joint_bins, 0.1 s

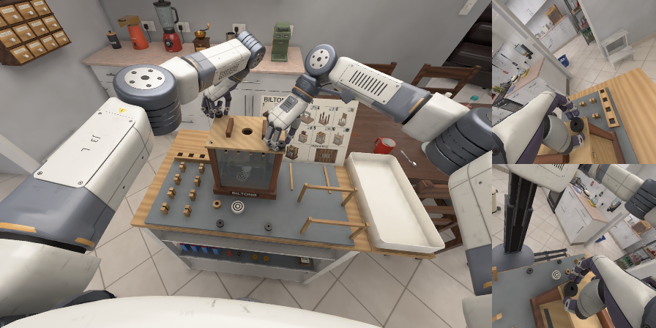R joints 88 25 -83 73 123 -88 -79, 539 -54 311, 0 0 -100, -62 79 0, 33, tips 15 23 124, 24 71 125, 7 71 125, -10 40 66, -21 39 59. L joints 95 1 -101 32 76 -116 133, 675 165 312, 0 0 -100, 31 -95 0, 33, tips 15 -23 124, 24 -71 125, 6 -71 125, -10 -41 66, -21 -39 60. Torso joints 864. Base. Head 6 50. Camera 127 8 691, 64 7 -76, 11 -99 0

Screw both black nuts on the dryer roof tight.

128 129 128 129 128 129 129 70 128 131 128 128 120 128 128 125 128 128 128 128 128 128 128 128 130 128 132 128 128 128 69 128 124 128 128 132 128 128 136 128 128 128 128 128 128 128 128 128 128 128 128 128
